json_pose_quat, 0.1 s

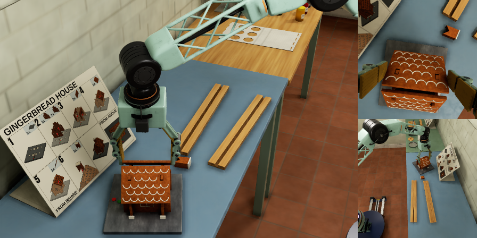R 863 594 150, 7 -14 -99, -92 -40 -1, 136. Base. Camera 367 1457 993, 34 -74 -58, -91 -41 -1
{"arm": {"position": [0.863, 0.594, 0.150], "rotation": [0.039, 0.834, -0.546, 0.069], "gripper": 0.136}, "base": [0.000, 0.000, 0.000]}

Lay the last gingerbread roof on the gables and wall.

{"arm": {"position": [0.861, 0.598, 0.146], "gripper": 0.134}}
